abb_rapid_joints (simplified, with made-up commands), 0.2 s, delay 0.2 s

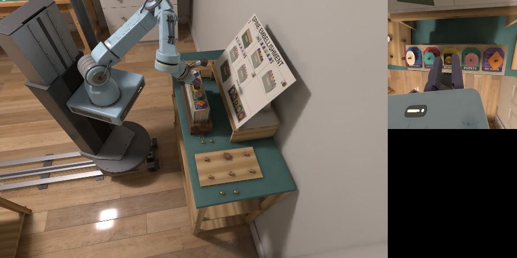R joints -54 60 -100 122 -44 -116 -70, 539 42 1008, 50 39 -77, 62 -79 0, 20. Torso joints 461. Base. Camera 698 -619 1670, -13 54 -83, 96 29 4
MoveAbsJ [-53.5,59.8,-99.9,122.3,-44.3,-115.8,-70.2], v10, fine, tool0;
g_MoveTo 19.7;
Set_torso [460.9];
Set_base [0.0,0.0,0.0];

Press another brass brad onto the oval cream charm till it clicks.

MoveAbsJ [-39.1,55.6,-94.4,112.8,-45.6,-122.9,-74.2], v300, fine, tool0;
g_MoveTo 23.6;
Set_base [-0.1,-0.1,0.0];
